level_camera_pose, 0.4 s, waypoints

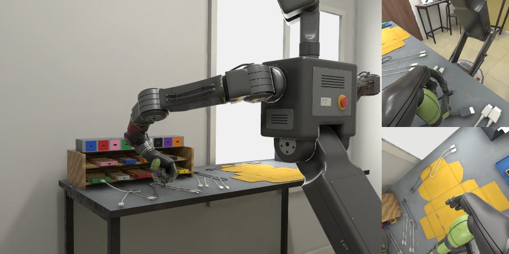R 461 33 1801, -72 42 -55, -5 77 64, 96, tips 15 -12 123, 21 106 124, 4 106 125, -13 107 122, -28 104 102. L -90 269 1316, 9 89 -45, -98 0 -21, 0, tips 17 -35 106, 22 -53 109, 7 -45 63, -10 -43 56, -22 -41 51. Base. Camera 303, 0 5 100, 100 -1 0
R615508700428542445495577564096t500500500i500500500m500500500r500500500l500500500 L478567579509589455402500479000t500500500i500500500m500500500r500500500l500500500 B500500500

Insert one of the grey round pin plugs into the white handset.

L473567580490589455402500522000t502490495i499510493l501501501
